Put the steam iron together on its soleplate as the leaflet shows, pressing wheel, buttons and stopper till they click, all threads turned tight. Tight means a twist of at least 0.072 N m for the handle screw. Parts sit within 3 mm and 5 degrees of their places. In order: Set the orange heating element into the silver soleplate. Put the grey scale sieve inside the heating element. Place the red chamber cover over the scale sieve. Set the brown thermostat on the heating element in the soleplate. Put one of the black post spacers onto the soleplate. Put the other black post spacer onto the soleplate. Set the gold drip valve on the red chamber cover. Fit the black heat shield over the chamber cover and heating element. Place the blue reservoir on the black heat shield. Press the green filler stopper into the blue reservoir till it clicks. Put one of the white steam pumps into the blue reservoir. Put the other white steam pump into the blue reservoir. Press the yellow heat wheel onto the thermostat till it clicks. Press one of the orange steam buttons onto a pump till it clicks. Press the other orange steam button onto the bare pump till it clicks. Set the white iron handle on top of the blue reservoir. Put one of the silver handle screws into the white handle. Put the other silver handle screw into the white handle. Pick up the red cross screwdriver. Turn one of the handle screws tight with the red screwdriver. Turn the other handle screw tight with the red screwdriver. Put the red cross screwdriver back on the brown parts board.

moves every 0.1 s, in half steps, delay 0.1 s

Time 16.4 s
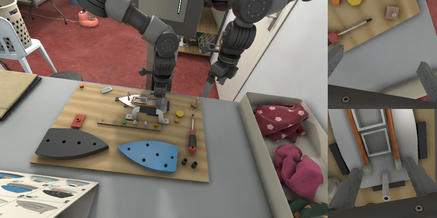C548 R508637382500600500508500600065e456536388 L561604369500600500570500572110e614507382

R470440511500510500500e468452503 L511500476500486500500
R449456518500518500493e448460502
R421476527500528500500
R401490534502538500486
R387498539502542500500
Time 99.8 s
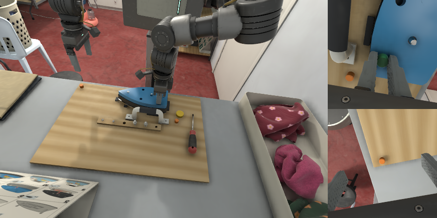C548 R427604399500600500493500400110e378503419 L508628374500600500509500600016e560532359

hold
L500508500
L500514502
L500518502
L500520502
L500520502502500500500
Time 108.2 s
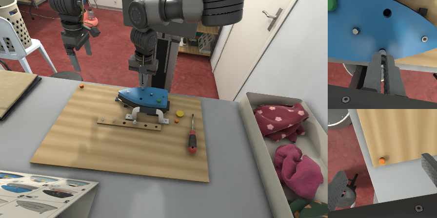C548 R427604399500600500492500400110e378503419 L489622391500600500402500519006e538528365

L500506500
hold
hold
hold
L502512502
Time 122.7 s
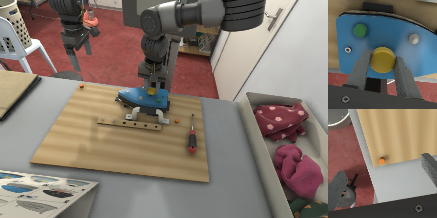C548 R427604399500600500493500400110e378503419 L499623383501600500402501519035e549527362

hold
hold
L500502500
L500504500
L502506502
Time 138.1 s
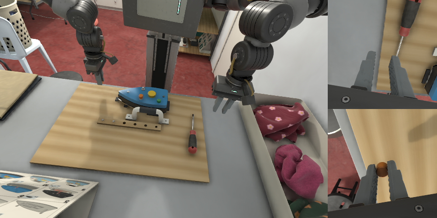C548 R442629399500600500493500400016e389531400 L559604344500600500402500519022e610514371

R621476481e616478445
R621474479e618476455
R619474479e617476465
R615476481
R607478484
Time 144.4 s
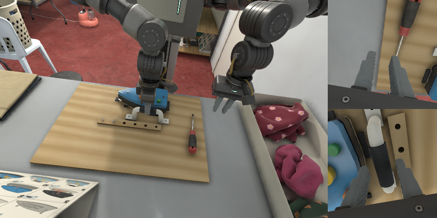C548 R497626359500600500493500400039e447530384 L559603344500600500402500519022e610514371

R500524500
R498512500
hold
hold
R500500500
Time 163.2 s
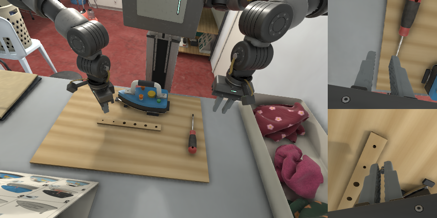C548 R455630360500600499447501585008e407536390 L559603344500600500402500519022e610514371

R564450595502572498500e528452497
R560460590502566500500e536458495
R553474578502556500500e542464492
R536500553502538500500e536486491
R519520527502522500500e522506491
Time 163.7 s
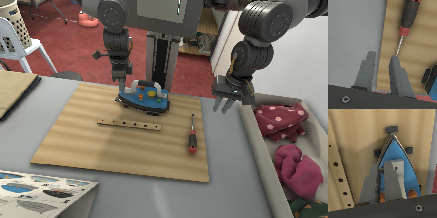C548 R469620382500600499498501600008e415525389 L559603344500600500402500519022e610514372

R506524510e506518494
Re502508498
hold
hold
hold
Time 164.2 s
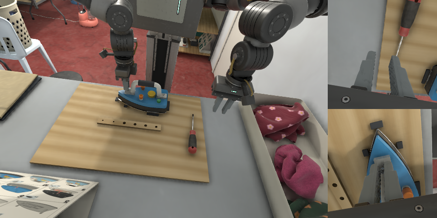C548 R472623385500600500508500600008e417526387 L559604343500600500402500519022e610514371

hold
hold
R500504500
R500506502
R502508502
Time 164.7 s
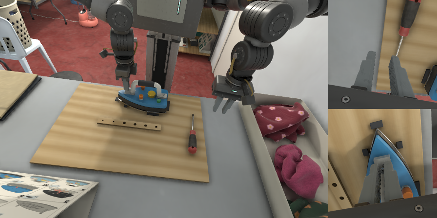C548 R472623385500600500508500600008e418526387 L559603344500600500402500519022e610514371

R500508500
R500508500
R500508500
R500508500
R500508500
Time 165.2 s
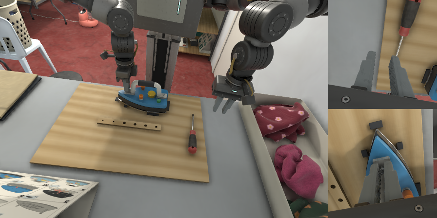C548 R472625385500600500508500600008e418528387 L559603344500600500402500519022e610514371

R500508500
hold
hold
R500500500
hold
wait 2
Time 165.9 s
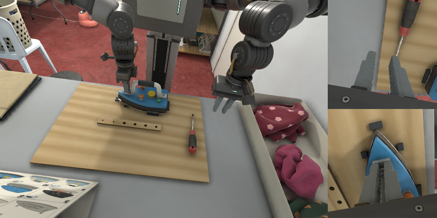C548 R472626385500600500508500600008e418529387 L559603344500600500402500519022e610514371

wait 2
R500500500500500500510 L490518504
R500496500500500500506 L478538511500498500503
R494482500 L465568519
R484464499 L455586524500496500500
R456456494 L451592526
R427456489 L453584524500496500500
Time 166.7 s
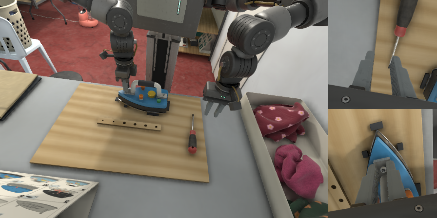C548 R471623385500600500508500600014e417527388 L554614346500600500402500518025e605521368

R403456486 L463564518
R393454484500500498500 L474544511
R389452484e404462562 L486522507
R389454484
R397456484
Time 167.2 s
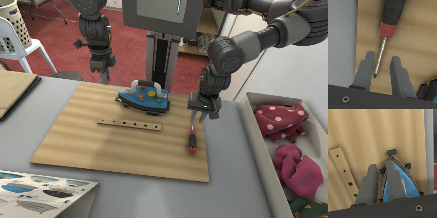C548 R449612382501600500508500600014e396519398 L546629350500600501401500516025e598531363

R405460486
R427468489
R450480492
R476490497
hold
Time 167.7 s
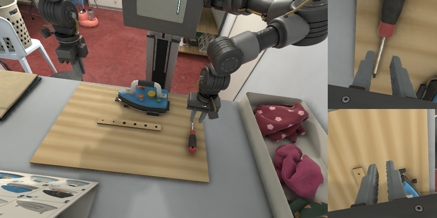C548 R430604379501600500508500600014e382514410 L546629350500600500401500516025e598531363

hold
R500500500
hold
L500510500
L500530500e494514496
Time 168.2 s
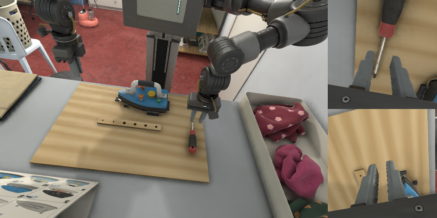C548 R428604379500600500508500600014e381514411 L546629350500600500401500516025e598531363

L502552500
L502562498
L500558500
L500544500498500500500
L500528502
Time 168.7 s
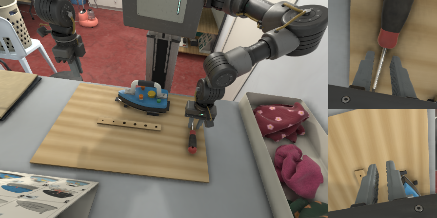C548 R428604378500600500508500600014e381514411 L546639350500600501401500516025e596538362

L500512500
hold
hold
R512486490492482500503 L500500500500500500475
R525470477486462501508 L500496500
R539452464478442499500e514464503 L500478500
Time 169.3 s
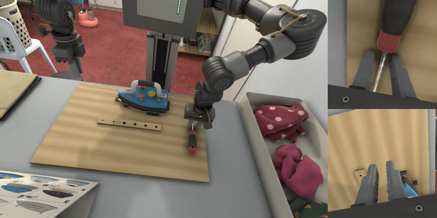C548 R429603378500600499505501600017e381513411 L546643350500600500401500516024e596540362

R548442460474432495505 L500454500
R552436456472426491500 L494428500496504500500
R554436458472424489505 L482414503492512502500
R554436458473424485500 L458412506482528505500e494432506
R556436460475424481505 L436418507472542509500
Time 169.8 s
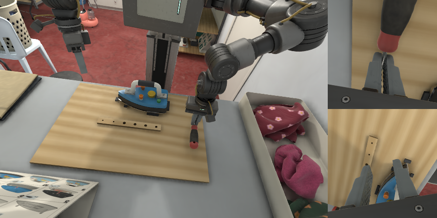C548 R440590369510598481454522586032e382507413 L545632350499600498402500519005e597533363

R556436462479424479500e485500515 L412422510465556513500
R556436462481424475505e490500508 L398422512461564520500
R559436464485424475500 L390422514461568526500
R559436468487424473505 L391422516465570529500
R561434470491422470500 L389420517467570535500
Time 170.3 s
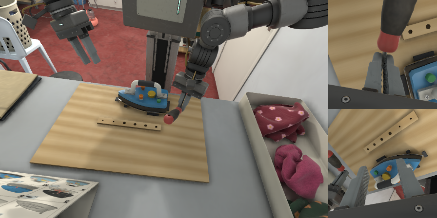C548 R453575360540590481420544540042e380506415 L525613352481595475419500559005e593520363

R559438472495424470505 L393422518471568537500
R563450475497428472500 L399426520478564539500
R565466481499436474500 L407430522481558537500e538532504
R556490492501456482500 L429446517489546530500e526530503
R540508500502478490500 L452462512493532522500e518520503
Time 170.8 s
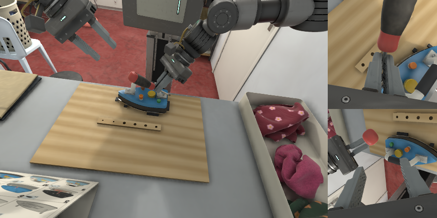C548 R468562353563577509424564489052e392506406 L500595357442578476462500592005e599524365

R518514503 L474482507e514514501
R506506504 L488492502498506506500
hold
hold
L502500500
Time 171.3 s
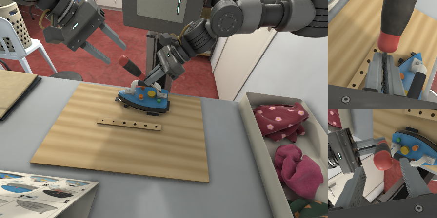C548 R473563354565574516428567482052e396508402 L493590359431571483476500597005e602527365

hold
R500502500
R508512504
R520524505
R530534509
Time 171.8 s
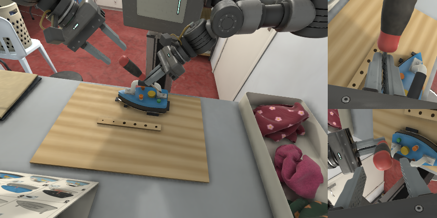C548 R473564353565574516428567482052e396508402 L494590358431571483476500597005e602527365

R536540509
R536542509
R536542511
R530534509
R524526507
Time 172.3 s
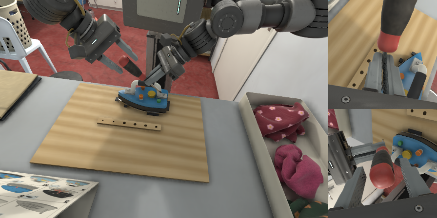C548 R481573355565574516428567482052e397514399 L494590358431571483476500597005e602527365

R514514503
hold
hold
R500500500500500500460
R500500500500500502460
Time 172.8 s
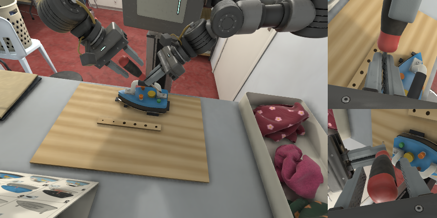C548 R485577356565574516428567482052e398517397 L494590358431571483476500597005e602527365

R500500500500500502460
R500498500500500500460
hold
hold
hold
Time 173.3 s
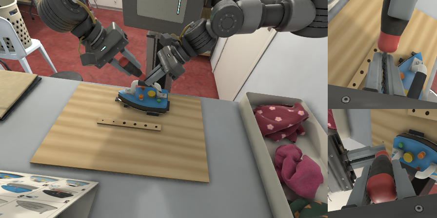C548 R485577356564575516427566482029e399516397 L494590358432571483475500597005e602527365

hold
hold
L500500502500500500521
hold
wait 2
R500500502
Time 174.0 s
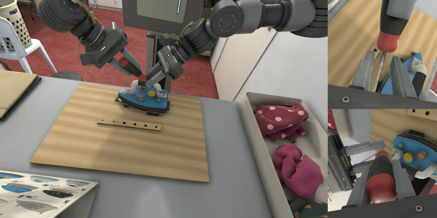C548 R485577356565575516428567482029e399516397 L494590359432571483475500597026e602527365

hold
L506492502
L518482503
R498498506498490504500 L532470497
R495496518496470508500 L541468484
R491492530493450514500 L545474462
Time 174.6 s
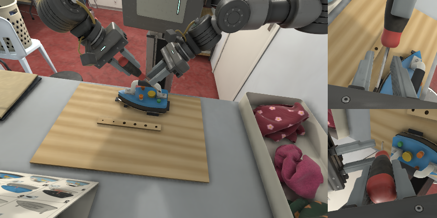C548 R484577357563575518428566479029e399516397 L497586358432571482475500597026e605525366

R486492539491434520500 L543486436
R484492541487426521500 L543496414
R482490541485420521500e610404510 L542500400
R480490539481420519500 L542498402
R479488537479422517500 L538498408500500500500
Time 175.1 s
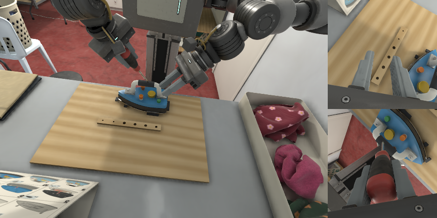C548 R481575366534586538443551435029e418499396 L508584341431571483476500597026e614526370

R479490537479422513500 L531500427
R481488535476420509500 L522500447e498496500
R481490533476420505500 L511500470
R483488533476422503500e534446545
R485488531476422499500e518452543 L500498498
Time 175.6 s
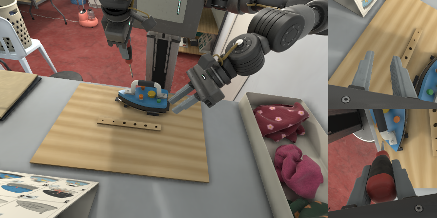C548 R476573374503595532493532406029e437481405 L514584327431571483476500597026e615526371

R487488531476422497500
R489488528476422493500e488456545 L500500500
R493488528478422489500e468466541
R493494528479422487500e457474536
R493508530481422485500e455480532
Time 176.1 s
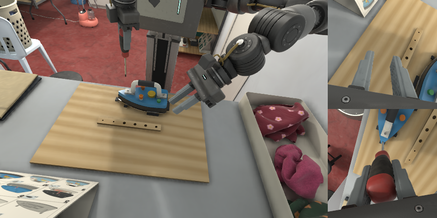C548 R474570380493599512548514414029e437470415 L514584327431571483476500597026e615526371

R495528526485436485500
R499554518492458490500
R500564508498480494500
R500556502
R500536498
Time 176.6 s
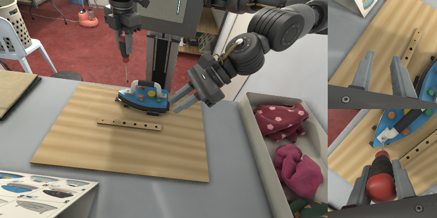C548 R473580385500600500582500443029e430471416 L514584327431571483476500597026e615526371

hold
hold
R500498502
hold
R500502500498496500500
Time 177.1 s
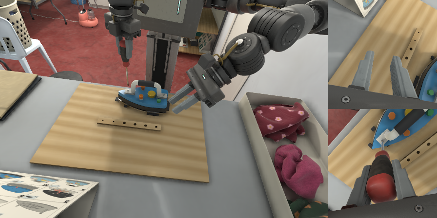C548 R473583385500600501582500443029e430474413 L514584327431571483476500597026e615526371

R498510500498476500500
R496518502498454500500e510502496
R496524502500438502500
R498524500500438502500
R500524500500458500500
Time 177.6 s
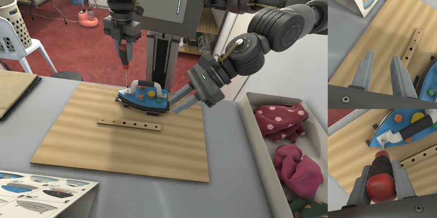C548 R472587385500600500595500470029e431474412 L514584327431571483476500597026e615526371

R500520500
R498512500500496500500
hold
hold
hold
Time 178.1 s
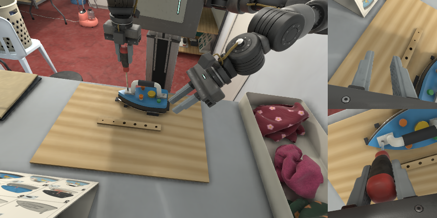C548 R472589385500600500599500483029e432476410 L514584327431571483476500597026e615526371

R500508500500548500500e481520485
R500508502500596500500
R498508502500628500500
R498508502500634498500
R500508502500634500500e488516488
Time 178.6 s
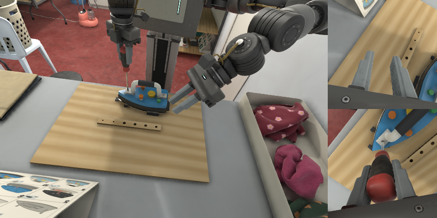C548 R472589385500600500580500440029e429479408 L514584327431571483476500597026e615526371

R500508502502634500500e492514490
R500508502502634500500e494512490
R500508502502636500500e492514490
R502508502502634500500e492514488
R502508502502634500500e492516488
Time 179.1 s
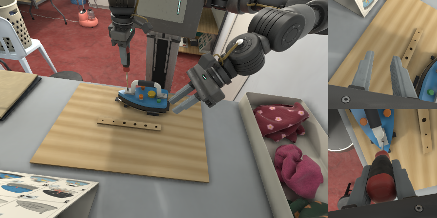C548 R473589386500600500485500401029e427481407 L514584327431571483476500597026e615526371

R502508500502634500500e492516488
R502508500502634498500e490516488
R502508500502634498500e490516488
R502508500500634498500e490516488
R500508498502634498500e490518490
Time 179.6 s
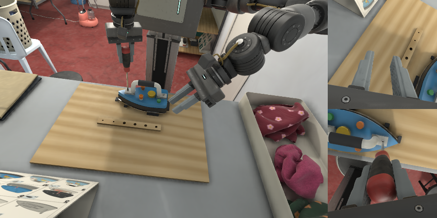C548 R473589385499600500403499476029e425483405 L514584327431571483476500597026e615526371

R500508498502634498500
R500508498502632498500
R500508498500634498500
R500508498500634498500e492516490
R498508498500636498500e492514492
